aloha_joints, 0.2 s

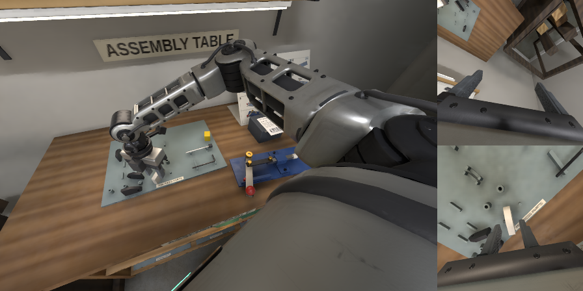R joints 91 17 -112 89 -89 69 125, 443 -45 901, 0 0 -100, -80 -60 0, 38. L joints -11 135 59 78 113 -110 -147, 380 342 1440, 44 16 -88, -19 98 8, 110. Torso joints 464. Base. Head -39 48. Camera 102 -49 1335, 52 -42 -74, -62 -78 0
[-0.201, 2.349, 1.036, 1.367, 1.976, -1.920, -2.569, 1.00, 1.586, 0.302, -1.948, 1.562, -1.557, 1.200, 2.187, 0.34, 0.464, 0.000, 0.000, 0.000, -0.674, 0.836]

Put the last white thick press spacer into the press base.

[-0.201, 2.349, 1.036, 1.367, 1.976, -1.920, -2.569, 1.00, 1.586, 0.302, -1.948, 1.562, -1.556, 1.200, 2.187, 0.04, 0.464, 0.000, 0.000, 0.000, -0.672, 0.837]
